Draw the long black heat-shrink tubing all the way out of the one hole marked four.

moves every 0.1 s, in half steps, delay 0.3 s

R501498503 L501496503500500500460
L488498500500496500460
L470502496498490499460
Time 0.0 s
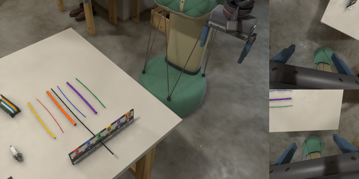C549 R446614465500600500421500561110e391578577 L568614386500600500421500561110e691579408

R498498503 L446506488496482500460
L429510482496476500468
L410512478496470500500e407468460
L398516475495464501500
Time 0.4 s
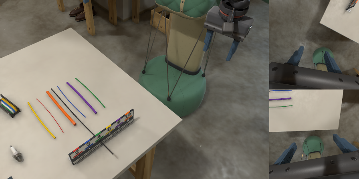C549 R446614465500600500421500561110e391578577 L563615384500600499417501555041e686577405

L395516473495462501500
L395518473495462501500
L393518472493462500500e382478467
L395520473493462500500e378480473
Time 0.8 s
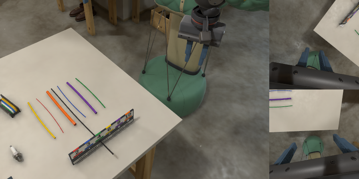C549 R446614465500600500420500561110e391578577 L543619378501600496406502533030e668572397

L395520473493464500500e376486476
L393522472493462500500e373494478
L394526470495462501500e377500483
L398528471493462503500e378504489
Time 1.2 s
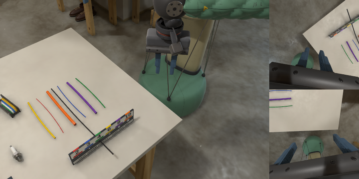C549 R446614465500600500421500561110e391578577 L521624372503600493400504507030e645567392

L401530470492464502500e376510492
L401532470493464500500e373512497
L401536470495462501500
L404542469495462501500
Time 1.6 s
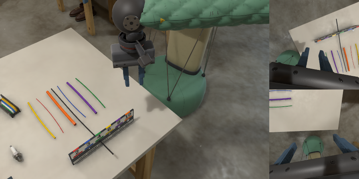C549 R446614466500600500421500561110e391578577 L499630365506599490402503479030e621566389

L411550469493462500500
L414560468493462500500e375542513
L432564473493466500500e393542514
L457560478495472501500e421546510
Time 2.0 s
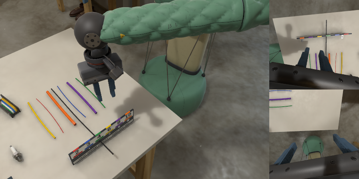C549 R446614466500600500421500561110e391577577 L478640359509599489412503454030e598570390

L479552485495478501500e446542507
L496536488496486502500e467532504
L502518497
L504506498499498502500
